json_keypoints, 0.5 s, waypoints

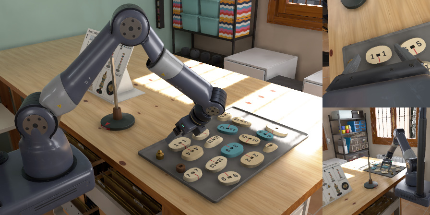R 481 -136 54, -2 65 -76, 100 3 0, 101. Base. Camera -228 -888 647, 58 69 -43, 76 -65 -3
{"arm": {"points": [483.9, -213.5, 145.3, 420.6, -138.1, 53.7, 541.9, -134.0, 53.7]}, "base": [0.0, 0.0, 0.000]}

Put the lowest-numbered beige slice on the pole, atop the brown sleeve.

{"arm": {"points": [484.1, -213.8, 115.4, 429.7, -137.9, 24.0, 533.1, -134.4, 23.9]}, "base": [0.1, -0.1, 0.000]}
